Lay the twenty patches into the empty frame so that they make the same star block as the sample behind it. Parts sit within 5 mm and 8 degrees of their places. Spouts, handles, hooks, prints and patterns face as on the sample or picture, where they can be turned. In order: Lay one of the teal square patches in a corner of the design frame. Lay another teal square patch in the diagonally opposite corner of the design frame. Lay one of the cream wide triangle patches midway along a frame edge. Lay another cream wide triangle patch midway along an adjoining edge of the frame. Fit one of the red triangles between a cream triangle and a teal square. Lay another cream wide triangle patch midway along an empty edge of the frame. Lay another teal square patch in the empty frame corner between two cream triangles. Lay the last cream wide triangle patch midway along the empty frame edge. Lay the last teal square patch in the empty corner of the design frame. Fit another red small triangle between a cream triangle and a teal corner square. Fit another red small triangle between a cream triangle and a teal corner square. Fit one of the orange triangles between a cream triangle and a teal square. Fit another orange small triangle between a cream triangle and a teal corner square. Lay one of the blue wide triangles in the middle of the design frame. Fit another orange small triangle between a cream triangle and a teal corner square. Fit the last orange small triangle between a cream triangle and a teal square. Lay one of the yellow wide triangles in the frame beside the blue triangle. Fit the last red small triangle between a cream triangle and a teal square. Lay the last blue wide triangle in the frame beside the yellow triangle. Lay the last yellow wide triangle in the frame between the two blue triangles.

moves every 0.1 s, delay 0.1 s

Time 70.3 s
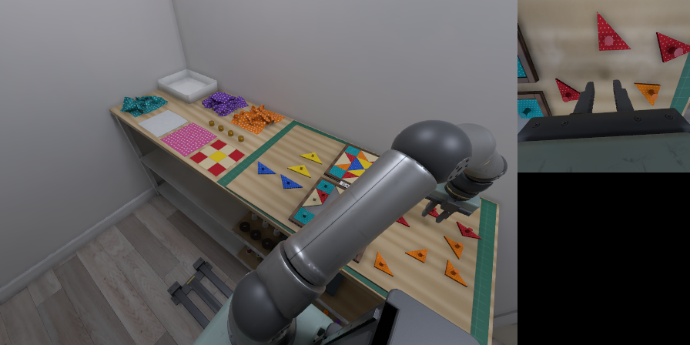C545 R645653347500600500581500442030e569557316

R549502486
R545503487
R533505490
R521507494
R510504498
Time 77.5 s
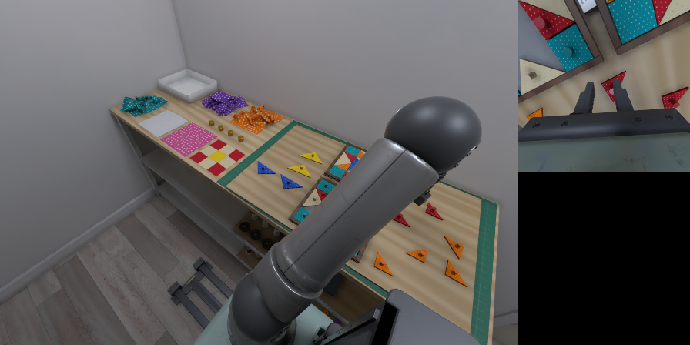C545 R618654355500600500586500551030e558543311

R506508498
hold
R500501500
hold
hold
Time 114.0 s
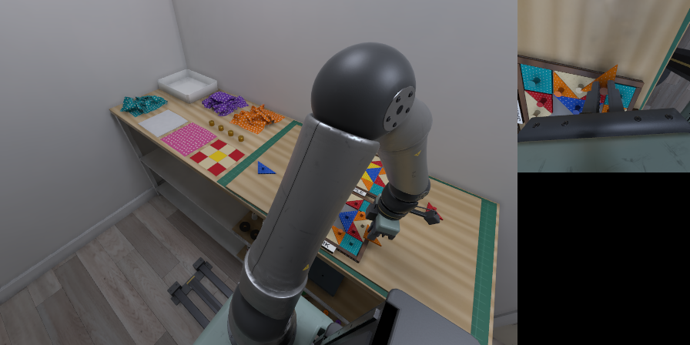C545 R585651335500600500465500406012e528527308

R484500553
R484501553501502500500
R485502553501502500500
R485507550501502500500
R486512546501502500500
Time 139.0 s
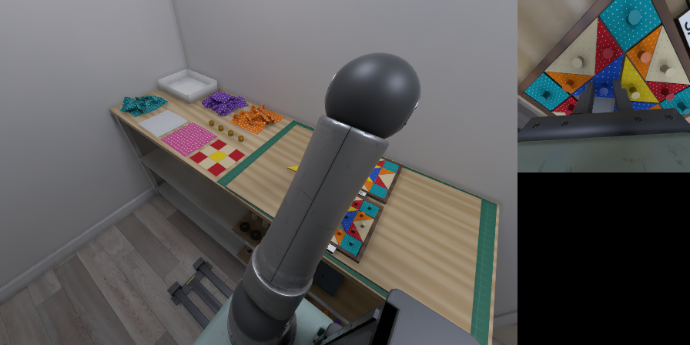C545 R563659363500600500595500530030e534531313

R495484515
R490485527
R487491537
R485496544
R484499547
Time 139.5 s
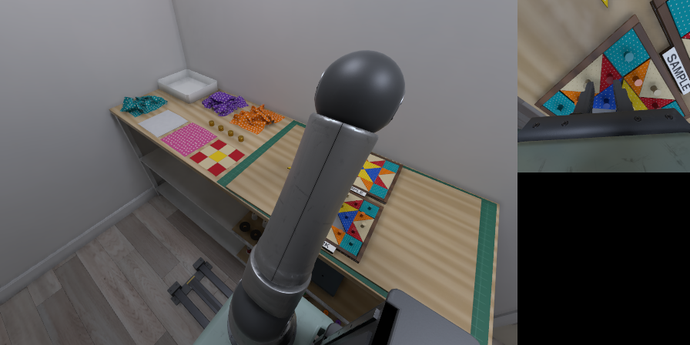C545 R559653377500600500595500530030e531531316

R484500547
R484500548
R484500547
R485501544e500518525
R487501536
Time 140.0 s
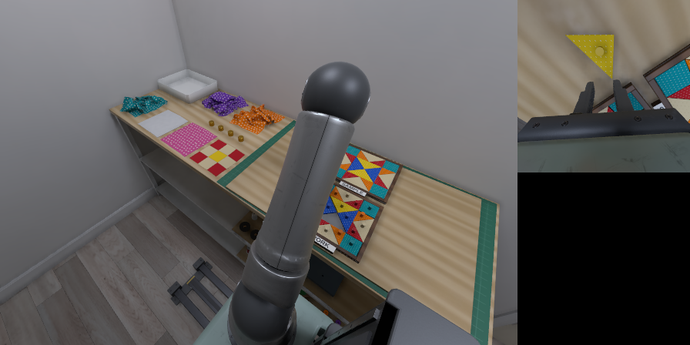C545 R549653405500600500595500530030e531542334

R491502526
R494505515
R499508505
R500505501
hold
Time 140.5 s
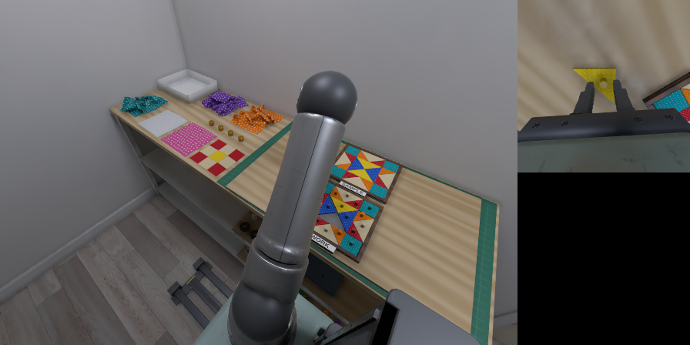C545 R547656413500600500595500530030e530546340

hold
hold
R500506500
R500512500
R500512500
R500508500
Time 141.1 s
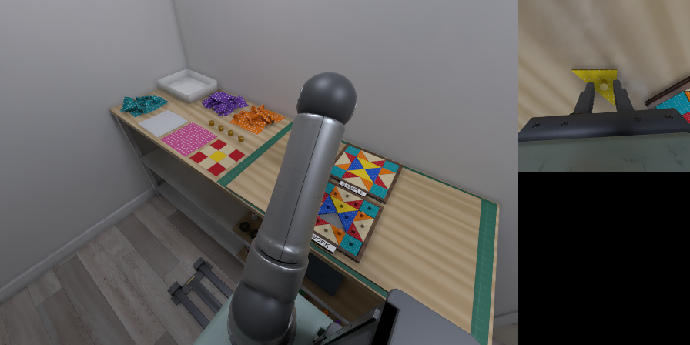C545 R547658413500600500595500530030e531547341

hold
hold
R501500500500500500470
hold
R500500500
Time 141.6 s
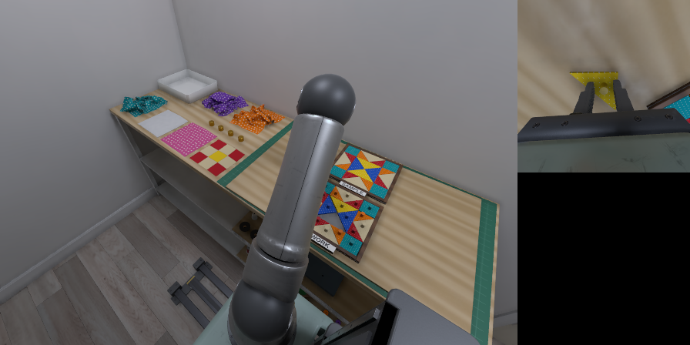C545 R547660413500600500595500530029e531548342

hold
hold
hold
R502492493
R505484484500501500500
R509479471500502500500
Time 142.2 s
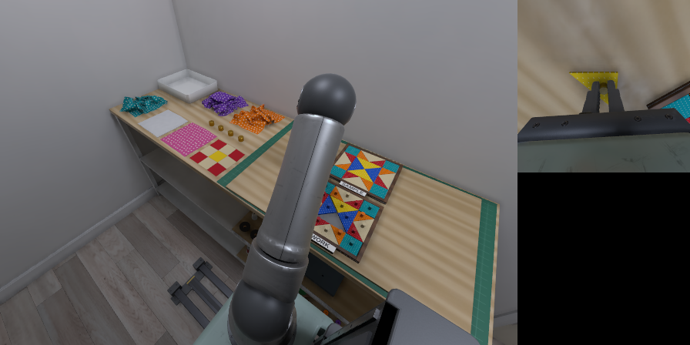C545 R547658410500600500595500530012e531545338

R512479460500502500500
R515485452500502500500
R515495450499502500500
R516500450499502500500
R516500449500502500500
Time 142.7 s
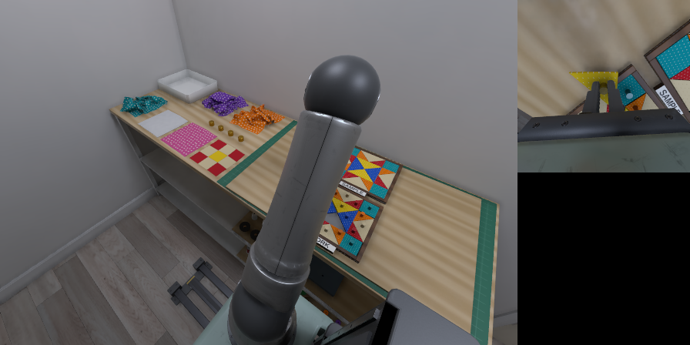C545 R553651390500600500596500526012e530535324

R515500449500502500500
R515500449499502500500
R515500451499503500500
R514502456
R510507468
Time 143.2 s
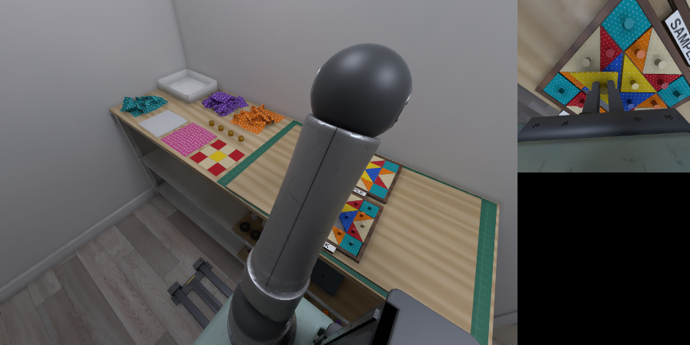C545 R562651362500600500598500522012e528527309

R506511480500501500500
R503512491
R501509497
R500505500
hold
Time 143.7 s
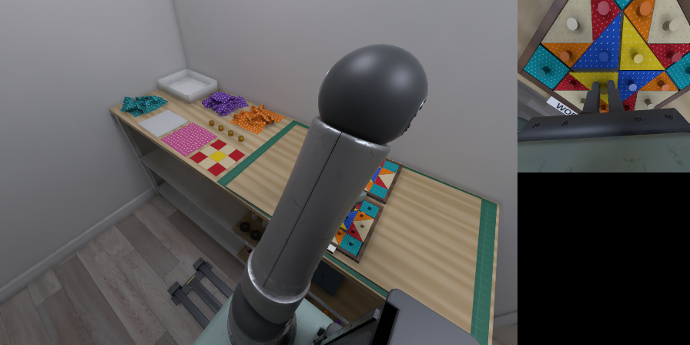C545 R565656351500600500598500521012e530527306

hold
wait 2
R500500501
Re503501498
hold
hold
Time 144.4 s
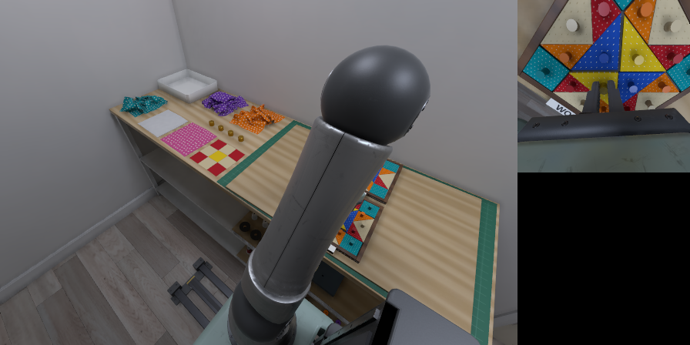C545 R565656352500600500598500521012e530527306

hold
R500503501
R500507501
R500507500
R500504499
hold
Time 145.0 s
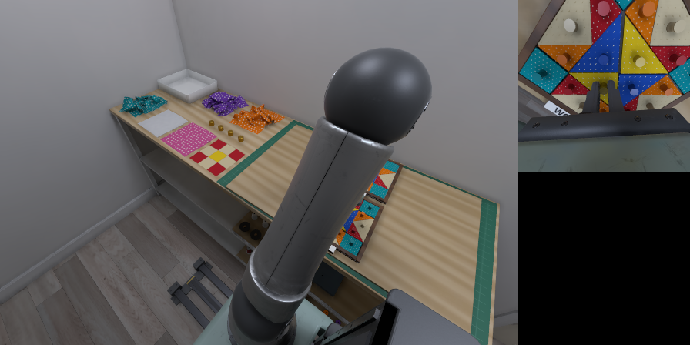C545 R565658352500600500598500521012e532528307

hold
hold
R500500501500500500518
hold
hold
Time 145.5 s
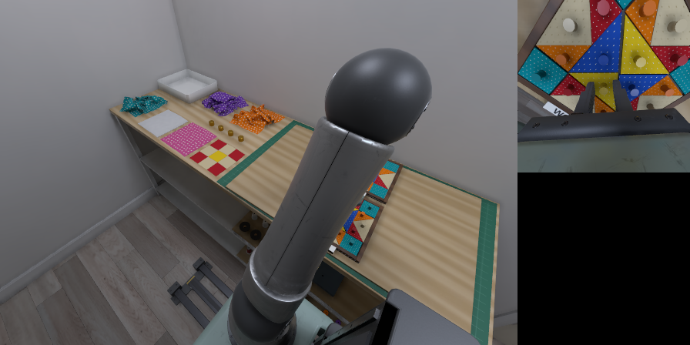C545 R565659352500600500598500521030e532528308

hold
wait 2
R500494499
R500486499500500500503
R499474499
R498463498500500500516
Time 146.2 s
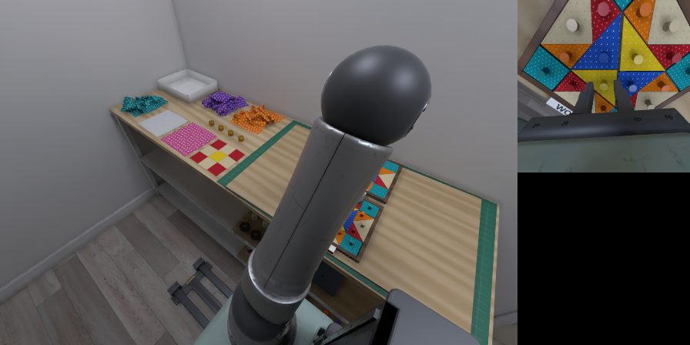C545 R564654352500600500598500521033e530527306

R495457495
R492455491499500500517
R491456489
R491460489500500501506
R493471492
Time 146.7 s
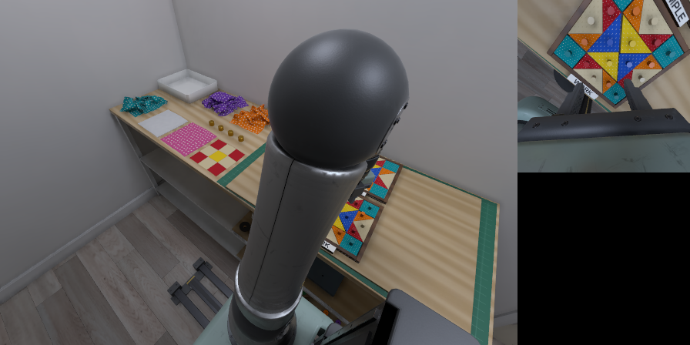C545 R561631348501600500598499521070e515521292

R496482495
R498492498
hold
R500500500
hold
